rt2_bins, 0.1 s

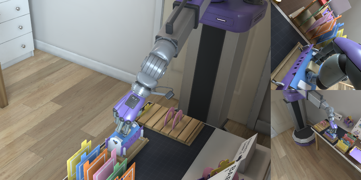R 745 72 800, -7 -25 -97, 99 6 -9, 21, tips 15 30 122, 24 65 123, 6 65 123, -9 29 68, -17 30 60. Camera 1427 553 1494, -70 -47 -54, -58 81 5

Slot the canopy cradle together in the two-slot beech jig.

0 128 128 125 132 123 128 239 128 128 128 128 128 128 128 128 128 128 128 128 128 128 128
